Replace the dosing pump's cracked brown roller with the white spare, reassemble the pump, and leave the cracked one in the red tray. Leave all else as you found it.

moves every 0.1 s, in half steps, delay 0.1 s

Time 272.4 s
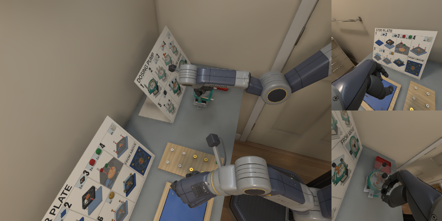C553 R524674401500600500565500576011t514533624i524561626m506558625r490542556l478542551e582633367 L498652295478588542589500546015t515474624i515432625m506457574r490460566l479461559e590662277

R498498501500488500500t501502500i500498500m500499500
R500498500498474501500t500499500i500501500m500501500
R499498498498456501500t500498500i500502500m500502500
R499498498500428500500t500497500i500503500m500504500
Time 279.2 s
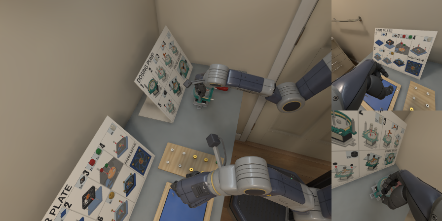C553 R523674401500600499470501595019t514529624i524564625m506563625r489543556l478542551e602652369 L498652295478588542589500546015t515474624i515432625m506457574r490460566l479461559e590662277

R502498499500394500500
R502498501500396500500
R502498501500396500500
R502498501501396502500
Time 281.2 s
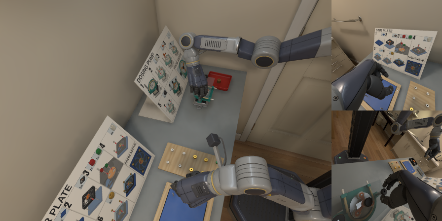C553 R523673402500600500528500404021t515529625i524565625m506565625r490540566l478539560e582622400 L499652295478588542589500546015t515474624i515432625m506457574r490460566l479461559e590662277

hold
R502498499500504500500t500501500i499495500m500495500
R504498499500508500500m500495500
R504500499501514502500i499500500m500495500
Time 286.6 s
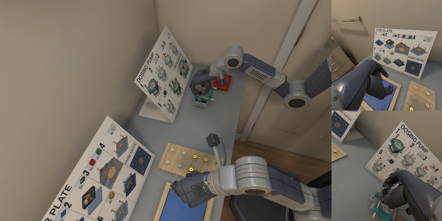C553 R524674401500600500400500508023t515528625i524566625m506566625r490540566l479539559e614657378 L498652295478588542589500546015t515474624i515432625m506457574r490460566l479461559e590662277

hold
hold
R504498499500500500500
hold
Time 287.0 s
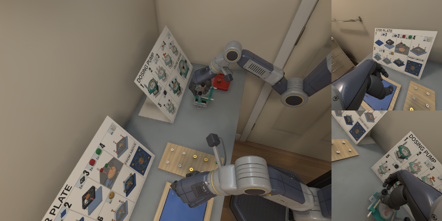C553 R523674401500600500400500500022t516528625i524566625m506566625r490540566l479539559e614657379 L498652295478588542589500546015t515474624i515432625m506457574r490460566l479461559e590662277

R502500499
Rt499505500i500496500m500495500
hold
R502498499500504500500t500505500i500496500m500495500
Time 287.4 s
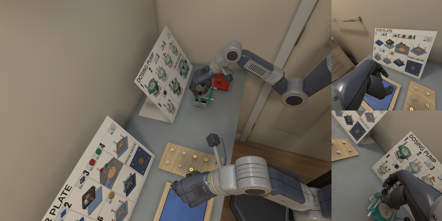C553 R523674401500600500400500500016t515531625i524563625m506562625r490540566l479539559e614657379 L498652295478588542589500546015t515474624i515432625m506457574r490460566l479461559e590662277

R502498499500506500500t500500499i500496500m500495500
R502500499500510500500i500496500m500500499
R502500499500518500500i500496500m500500499
R504498499500530500500t500502500i499500500m500498499
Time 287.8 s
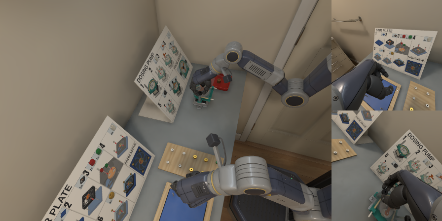C553 R523674401500600500400500506015t515530624i524559625m506561625r490540566l479539559e614657379 L498652295478588542589500546015t515474624i515432625m506457574r490460566l479461559e590662277

R504498499500546500500t501507499i499499499m500494499r500500499l500500499
R502500499500564500500t501511497i499496498m500493498r500500497l500500497
R502500499500582500500i499495498m500492497l501500497
R504500499499594498500t502510497r500500497
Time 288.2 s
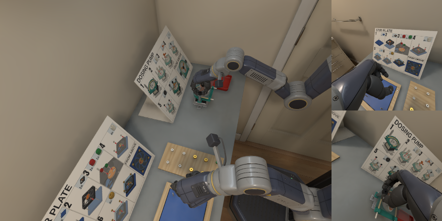C553 R523674401500600500415500552012t513533624i524559625m506562626r490540563l479539557e615658374 L498652295478588542589500546015t515474624i515432625m506457574r490460566l479461559e590662277

R502498499500600500500r500500497l501501498
R502498501502602499500t504510498i499495499m499489496l500500498
R504498501500602500500t506512497m499488495r500500497l500500498
R504498501500602500500t505513496r500500497l500500498
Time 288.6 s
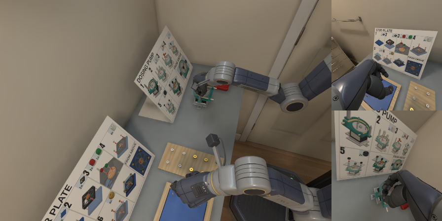C553 R523674401499600500472500596011t513534624i524557625m507562626r490540560l479540554e604653370 L498652295478588542589500547015t515474624i515432625m506457574r490460566l479461559e590662277

R504500501499602498500l500501498
R506500500499602498500t505514496i498494498m499486494r500501498l500501498
R506498500499602498500
R506498500498590499500
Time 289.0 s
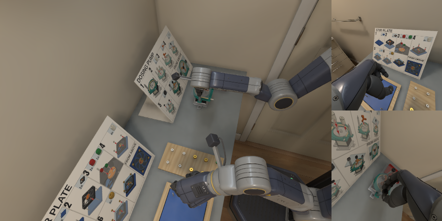C553 R523674402500600501546499589011t513533624i524558625m507562626r491541558l479541552e587639366 L498652295478588542589500546015t515474624i515432625m506457574r490460566l479461559e590662277

R506498498498552501500r499501499l500501499
hold
hold
R504498499500500500500t505515495i499495498r500501499
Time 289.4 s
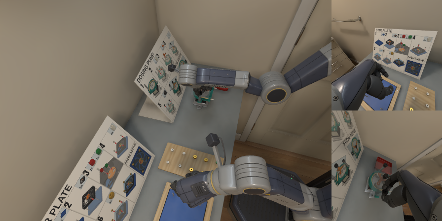C553 R523674402500600501565499576011t514533624i524557625m507561626r490542557l478542551e582634366 L498652295478588542589500546015t515474624i515432625m506457574r490460566l479461559e590662277

R504498499
hold
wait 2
R504498499500500500500
hold
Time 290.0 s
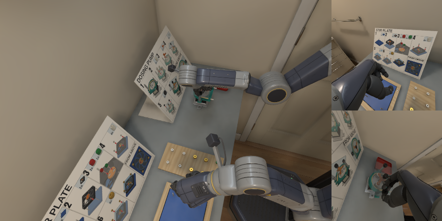C553 R523674402500600502564499576011t514533624i524557625m507561626r490542556l478542551e582633366 L498652295478588542589500546015t515474624i515432625m506457574r490460566l479461559e590662277

Rt506515495r500501499
hold
Rt504509497i499497499m499492496 Lt500507500i500493500
R503498497496502499500t500502500i500499500m500499500r500499500 Lt500516500i500484500
R505498497494502500500t500499500i500501500m500501500 Lt500523500i500477500
